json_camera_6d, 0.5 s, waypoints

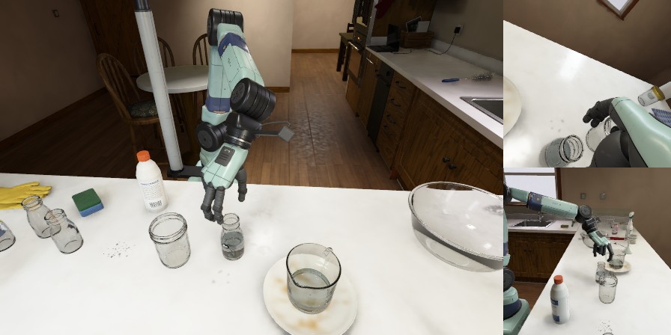R -49 87 597, 3 83 55, -60 45 -65, 67, tips 15 6 124, 24 88 126, 6 89 125, -10 40 66, -22 39 60. Camera 554, -3 -84 -55
{"arm": {"position": [-0.049, 0.087, 0.597], "rotation": [0.797, 0.317, -0.515, -0.604, 0.454, -0.655], "gripper": 0.067, "thumb": [0.015, 0.006, 0.124], "index": [0.024, 0.088, 0.126], "middle": [0.006, 0.089, 0.125], "ring": [-0.010, 0.040, 0.066], "little": [-0.022, 0.039, 0.060]}}

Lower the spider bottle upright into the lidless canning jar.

{"arm": {"position": [-0.048, 0.116, 0.616], "rotation": [0.797, 0.316, -0.515, -0.604, 0.454, -0.655], "gripper": 0.060, "thumb": [0.015, 0.009, 0.125], "index": [0.024, 0.084, 0.125], "middle": [0.006, 0.085, 0.125], "ring": [-0.010, 0.040, 0.066], "little": [-0.021, 0.039, 0.060]}}
